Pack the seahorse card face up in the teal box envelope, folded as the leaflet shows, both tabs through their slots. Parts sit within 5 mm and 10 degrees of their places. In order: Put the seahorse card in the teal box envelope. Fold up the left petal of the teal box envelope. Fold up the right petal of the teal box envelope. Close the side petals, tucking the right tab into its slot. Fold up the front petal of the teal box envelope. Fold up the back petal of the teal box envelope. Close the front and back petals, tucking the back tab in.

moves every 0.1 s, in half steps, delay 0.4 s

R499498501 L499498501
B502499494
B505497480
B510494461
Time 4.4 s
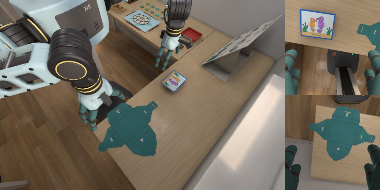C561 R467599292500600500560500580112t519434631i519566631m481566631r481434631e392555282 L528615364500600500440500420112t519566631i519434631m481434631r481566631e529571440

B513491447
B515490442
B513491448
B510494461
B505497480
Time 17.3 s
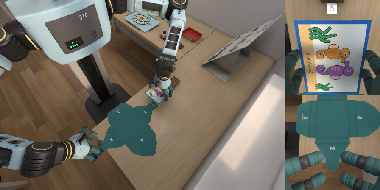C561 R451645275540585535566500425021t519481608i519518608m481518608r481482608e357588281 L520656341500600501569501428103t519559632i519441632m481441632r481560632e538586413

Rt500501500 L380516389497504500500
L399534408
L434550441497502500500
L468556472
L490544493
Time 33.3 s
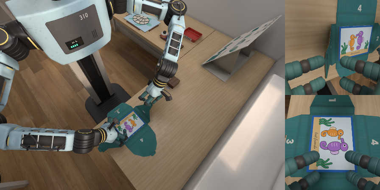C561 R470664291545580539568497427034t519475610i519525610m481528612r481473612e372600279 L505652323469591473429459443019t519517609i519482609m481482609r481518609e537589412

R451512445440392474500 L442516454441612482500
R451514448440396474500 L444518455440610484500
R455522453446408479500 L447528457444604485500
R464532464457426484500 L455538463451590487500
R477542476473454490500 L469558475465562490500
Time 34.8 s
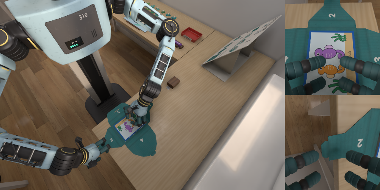C561 R449674268531593522571462560035t519474611i519526610m481526611r481474610e364598281 L483667304454580461435500576018t519517609i519483609m481482609r481517609e529603397

L499498504
L501498506
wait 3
R502512504506500492500 L503510500
R507524505510500485500 L504522498
R510532507e510516503 L504528498
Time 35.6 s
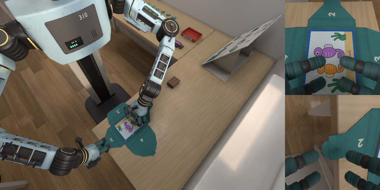C561 R449674268531593522571462560035t519474611i519526610m481526611r481474610e364598281 L483668304454580460435500576018t519517609i519483609m481482609r481517609e529603397

R513526512506500492500e516512499 L503528500
R517516514501500498500 L502524501
R519508518498500503500 L500520503
R514500515490500510500
R509498509484500518500
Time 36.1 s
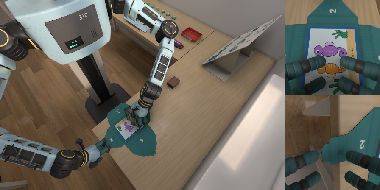C561 R450678268536590526568455558035t519474611i519526610m481526611r481474610e364600281 L484671304454580461435500576018t519517609i519483609m481482609r481517609e528605397

R503496502481500523500
R500494497480500525500 L500508503500502500500
R498494499480500525500 Lm500500502
R498492499480500525500 Lr500501502
R499492502479500526500t500500499
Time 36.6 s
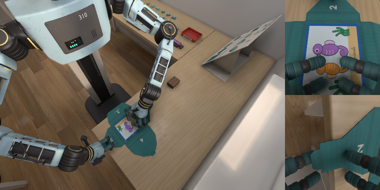C561 R453680271531593522570462560035t519474611i519526610m481526611r481474610e368600280 L484673304454580460435500576018t519517609i519483609m481483608r481517608e528606396

R500492503479500526500 Lm500500502
R502492504480500525500
R507492505482500522500i500501501 Lr500501502
R508492506484500518500 L500508503
R510494507487500515500 Lm500500503r500501503
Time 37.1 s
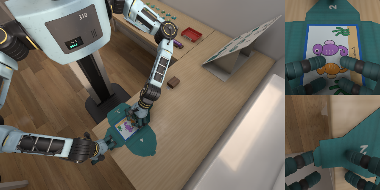C561 R452678270514599508575484564036t519474611i519526610m481526611r481474610e373598279 L484673304454580461435500576018t519517609i519483609m481483608r481517608e528606396

R509496509490500510500
R509498509493500507500
Ri500502501
Ri500501500 Lm500499502
Ri500500499
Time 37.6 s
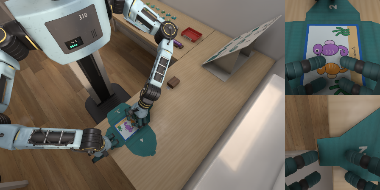C561 R453677271501600497576501565035t519474610i519525610m481526611r481474610e380598278 L484673304455580461435500576018t519517609i519483609m481483608r481517608e528606396

hold
hold
R496494492517500480500
R489492487534500463500i500500501 Lm500498502
R469500495548500451500
R456512513553500447500t500504499i500496499m500496499r500505499
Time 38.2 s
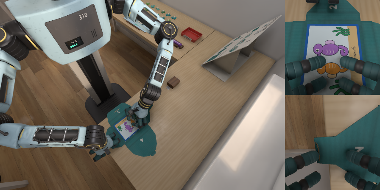C561 R454677271498600494576505565035t519474610i519526610m481526611r481474610e382598278 L484673304455580461435500576018t519517609i519483609m481484609r481517609e528606396

R468520521552498444500i500493499m500491499r500509499e418516522
R489520522551500443500i500492499r500506499e446526523
R508514516544500445500t500505500m500496499r500506499e474532519
R515504510537502452500t500501500i500499499m500499499r500501499 Lm500498502
R515490510523502468500t500503499i500497498m500496498r500504498
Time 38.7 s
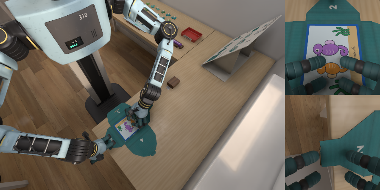C561 R451677272520597516574474563034t519475610i519525610m481526610r481474610e369599279 L484673304455580461435500576018t519517609i519483609m481483609r481517609e528606396

R511480508t500503500i500499500m500498500r500501500
R509478509t500503498i500496498m500496498r500504498
R505484506t500504501i500496501m500496501r500504501
Rt500505501i500496501m500496501r500504501
Rt500499501i500496501m500496501r500504501
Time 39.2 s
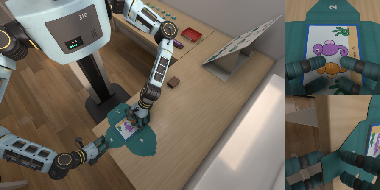C561 R451679276550575543557434549022t519480609i519518609m481519609r481482609e362604283 L484673304455580461435500576018t519517609i519483609m481483609r481517609e528606396

Ri500495500m500495500r500499500
Rt500499499i500495500m500495500 Lr500502503
Ri500495500m500495500
Ri500495500m500495500
Ri500495500m500495500
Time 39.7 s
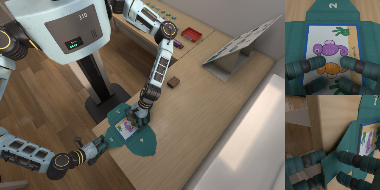C561 R452676276552573544556432547014t519483610i519513609m481513609r481486609e361603283 L484673304455580461435500576018t519517609i519483609m481483609r481517609e528606396

R503498502t500502498i500498498m500498498r500503498
Rt500503498i500498497m500498497r500505497
Rt500504498m500498497r500506497 Lm500497502
Ri500499499r500505498
R503498502499500502500t500504498i500498499
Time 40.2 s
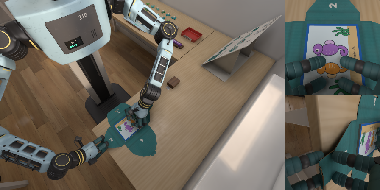C561 R452676276552573544556432547009t519481609i519506609m481506609r481485609e361603283 L484673304455580461435500576018t519517609i519483609m481483609r481517609e528606396

Rt500505498m500497498r500505497
Ri500497499m500496498 Lr500503503
Ri500496498m500496497r500506496
Rt500502499i500496498m500495497r500507496
Ri500496497r500507495 L502500501500500500500
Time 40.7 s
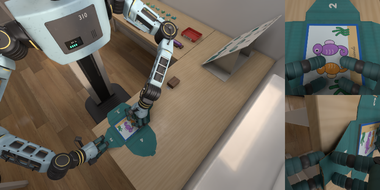C561 R452676276552573544556432547007t519482608i519506607m481506608r481487609e361603283 L484673304455580461435500576018t519517609i519483609m481483609r481517609e528606396

Rt500503498i500495497m500495496r500508495
Ri500495496m500494495r500508494
Lm500498502r500503502
Rt500503498 Lm500499502
R500496503498500503500 L499504502m500499501
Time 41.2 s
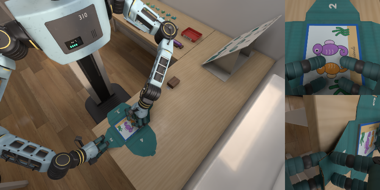C561 R452676277552573544556432547003t519486607i519505607m481505607r481487608e361603283 L484673304455580461435500576018t519517609i519483609m481483609r481517609e528606396

R502488504491500509500m500494496 L499510502499500502500
R505478506488500513500 L496516502m500499501r500502501
R509472509
R512468511 Lm500500501
R515468513498500503500i500495497r500507496
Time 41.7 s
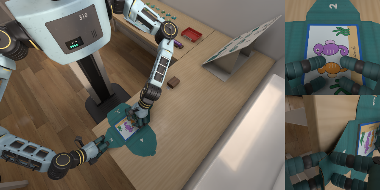C561 R452675277552573544556432547002t519486607i519504606m481505607r481488608e361603283 L484673304455580461435500576018t519517609i519483609m481482610r481518610e528606396

R520470517t500501500 Lr500501502
R522474521 Lm500500502
R525478523495498507500 Lr500501503
R529484525480498525500
R530488527464498543500r500505498
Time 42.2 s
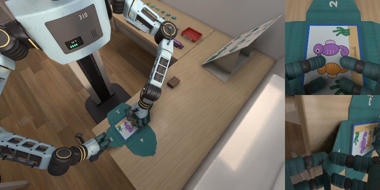C561 R454670278547579540560438551000t519488606i519503606m481504606r481489607e361600282 L484673303455580461435500576018t519517609i519483609m481482609r481518608e527606395

R530492527453498555500 Lm500501503
R527494524453500555500e600474478 Lr500500504
R523492519459500547500e595478484
R518490516468500538500r500504499
R515488513476500527500
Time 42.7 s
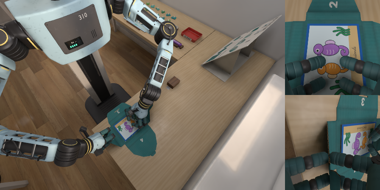C561 R459666282538586533566450556000t519488606i519503606m481503606r481490606e366598280 L484673303455580461435500576018t519517609i519483609m481482608r481518608e527606395

R515486510483500520500
R511488508487500515500m500495496 Lr500500503
R511488508492498511500i500496496
R510490510494498508500
R505492506500498500500i500497497m500497497r500503499 Lr500501503
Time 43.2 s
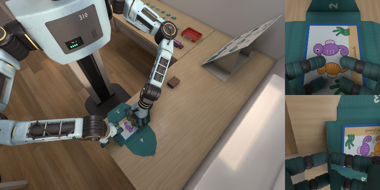C561 R462665285510599509576486564000t519488606i519503606m481503606r481490606e383594277 L484673303455580461435500576018t519517609i519483609m481482609r481518609e528606395

R495496497514500483500i500499500m500499500r500501500
R480502486531500463500t500498500i500502500m500502500r500498500 Lr500502503
R469508475547500445500t500496500i500504500m500504500r500496500 L499514502m500498502
R464512472554500435500t500493501i500509500m500509500r500493501
R465516470551500436500t500488504i500522502m500522502r500484503
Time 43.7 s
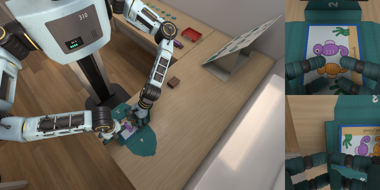C561 R464662287501600501576498565000t519488606i519503606m481503607r481490606e389593277 L484673303455580461435500576018t519517609i519483609m481484609r481516609e527606395

R469510471541502446500i500519503m500519503r500487504 L500508503r500503503
R474488474523502468500r500491502 L502488504m500498502
R478464476510506490500t500502500i500499500m500499500r500501500 L509460509m500497502
R476442478506516509500t500505498i500492498m500492498r500507498e476468500 L522420521500500500500m500497502r500503503
R471438479511536523500t500503499i500495500m500494499r500504499e480462498 L538388537502500497500m500499500r500500499
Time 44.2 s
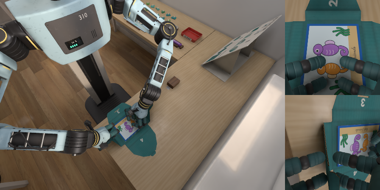C561 R460664284533589530568455558014t519481608i519511607m481512608r481483608e368597279 L484673303455580461435500576018t519517609i519483609m481484609r481516609e527606395

R466454478527562534500t500505500i500497500m500496500r500505500e481466499 L554372551505500493500m500501499r500499498
R466476476539586542500t500502499i500499499m500498499r500502499 L571378563506502492500
R467492474548600547500t500501500i500499500m500499500r500501500 L590408577509502491500
R467496474551606546500t500501499i500497499m500497499r500503499 L604446589507502493500m500501499
R466498476551608546500t500501501i500500501m500500501r500501501 L608488593506500495500
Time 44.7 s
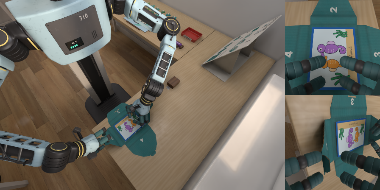C561 R455657278544582537568443546023t519479609i519518608m481518609r481479609e359594281 L487664306455581461435500576018t519517609i519483609m481481611r481519612e531601399

R467498477549606545500t500501499i500498499m500498499r500502499 L600518587505500496500
R471500479547600544500t500501501i500501501m500501501r500501501 L579538569
R480506486542586538500 L555544550
R500518500529560525500 L530530527
R513524512515532513500 L514516515
